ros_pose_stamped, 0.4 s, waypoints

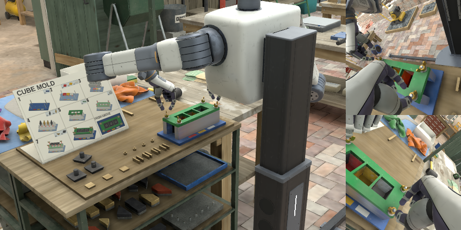R 375 -195 144, -1 -1 -100, 99 10 -1, 4, tips 16 33 123, 16 59 124, 7 44 73, -10 40 65, -21 39 58. L 447 22 144, 0 1 -100, 65 76 1, 7, tips 15 -32 124, 15 -63 125, 7 -44 74, -10 -40 66, -21 -39 59. Base. Camera -837 1092 861, 69 -59 -41, -67 -75 -4
right_pose: {position: {x: 0.3747, y: -0.1955, z: 0.1436}, orientation: {x: 0.669, y: 0.743, z: -0.005, w: 0.000}}
right_gripper: {position: 0.0036}
right_thumb: {thumb_x: 0.0156, thumb_y: 0.0331, thumb_z: 0.1229}
right_index: {index_x: 0.0158, index_y: 0.0595, index_z: 0.1241}
right_middle: {middle_x: 0.0067, middle_y: 0.0439, middle_z: 0.0727}
right_ring: {ring_x: -0.0098, ring_y: 0.0401, ring_z: 0.0646}
right_little: {little_x: -0.0211, little_y: 0.0394, little_z: 0.0584}
left_pose: {position: {x: 0.4472, y: 0.0219, z: 0.1436}, orientation: {x: -0.348, y: -0.937, z: -0.005, w: 0.003}}
left_gripper: {position: 0.0070}
left_thumb: {thumb_x: 0.0151, thumb_y: -0.0316, thumb_z: 0.1238}
left_index: {index_x: 0.0153, index_y: -0.0633, index_z: 0.1246}
left_middle: {middle_x: 0.0067, middle_y: -0.0438, middle_z: 0.0738}
left_ring: {ring_x: -0.0101, ring_y: -0.0398, ring_z: 0.0659}
left_little: {little_x: -0.0209, little_y: -0.0390, little_z: 0.0595}
base: {forward: 0.0000, left: 0.0000, turn_left: 0.000}

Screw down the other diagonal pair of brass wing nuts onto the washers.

right_pose: {position: {x: 0.3743, y: -0.1959, z: 0.1445}, orientation: {x: 0.382, y: 0.924, z: -0.002, w: -0.005}}
right_gripper: {position: 0.0105}
right_thumb: {thumb_x: 0.0146, thumb_y: 0.0291, thumb_z: 0.1239}
right_index: {index_x: 0.0148, index_y: 0.0645, index_z: 0.1251}
right_middle: {middle_x: 0.0057, middle_y: 0.0439, middle_z: 0.0735}
right_ring: {ring_x: -0.0098, ring_y: 0.0401, ring_z: 0.0653}
right_little: {little_x: -0.0211, little_y: 0.0394, little_z: 0.0595}
left_pose: {position: {x: 0.4486, y: 0.0221, z: 0.1431}, orientation: {x: 0.011, y: -1.000, z: -0.003, w: -0.002}}
left_gripper: {position: 0.0101}
left_thumb: {thumb_x: 0.0148, thumb_y: -0.0294, thumb_z: 0.1242}
left_index: {index_x: 0.0147, index_y: -0.0651, index_z: 0.1249}
left_middle: {middle_x: 0.0066, middle_y: -0.0439, middle_z: 0.0739}
left_ring: {ring_x: -0.0105, ring_y: -0.0399, ring_z: 0.0659}
left_little: {little_x: -0.0214, little_y: -0.0390, little_z: 0.0596}
base: {forward: 0.0000, left: -0.0002, turn_left: -0.001}
